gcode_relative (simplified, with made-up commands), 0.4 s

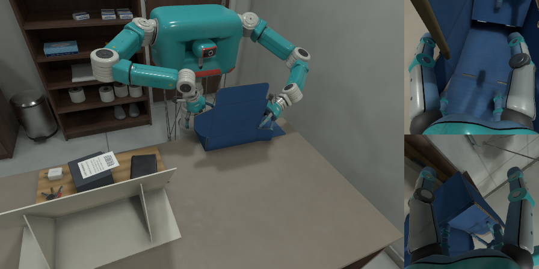R 410 -124 889, -9 38 -92, -8 92 39, 126, tips 0 -73 123, 73 0 124, 0 71 124, -70 0 124. L 518 84 877, 12 -85 -51, -63 -46 62, 126, tips 0 73 123, 72 0 124, 0 -76 121, -72 0 124. Base. Camera 1186 -491 1531, -68 33 -65, 39 92 6

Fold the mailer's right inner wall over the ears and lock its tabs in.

T1 G91 G1 X25.8 Y-9.9 Z-3.4 A-5.2 B-2.1 C9.7 S126.1
T1 M100 (middle) 0.0 1.5 -0.1
T1 M100 (ring) -1.7 0.0 -0.2
T2 G91 G1 X0.0 Y0.0 Z0.0 A0.0 B0.0 C0.0 S120.1
T2 M100 (index) 1.2 0.0 -0.9
T2 M100 (middle) 0.0 2.5 1.4
T2 M100 (ring) -0.8 0.0 -1.0
